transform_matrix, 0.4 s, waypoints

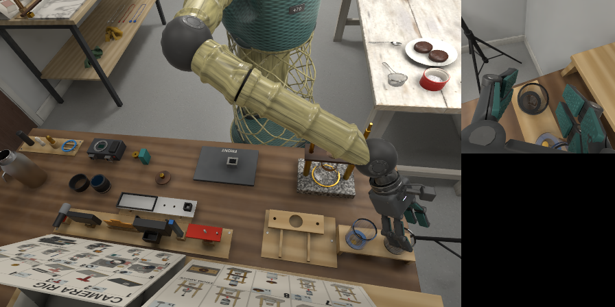R 992 -61 145, 57 29 -77, 44 -90 -1, 71. Camera 1103 -476 846, -57 9 -81, 30 95 -11
matrix: 0.689 0.442 0.574 0.992 0.335 -0.897 0.289 -0.061 0.643 -0.007 -0.766 0.145; gripper: 0.071

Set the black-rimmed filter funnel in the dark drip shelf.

matrix: 0.689 0.442 0.574 1.007 0.335 -0.897 0.289 -0.054 0.643 -0.007 -0.766 0.095
